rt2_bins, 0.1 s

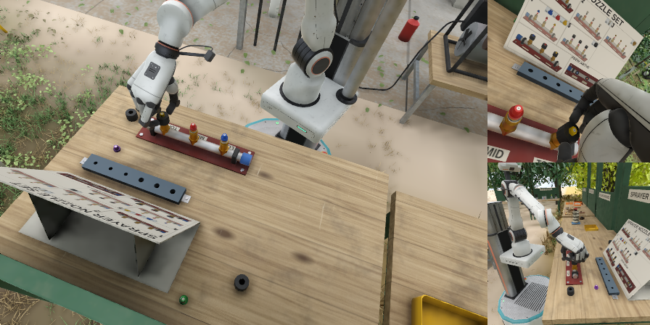R 611 -182 87, -1 -1 -100, 99 13 -1, 22, tips 24 36 155, 24 97 156, 9 61 105, -14 57 94, -30 55 85. Camera 946 340 767, -47 -29 -83, -64 76 9

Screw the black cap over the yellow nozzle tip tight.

0 129 128 128 128 128 155 213 128 128 128 128 128 128 128 128 128 128 128 128 128 128 128
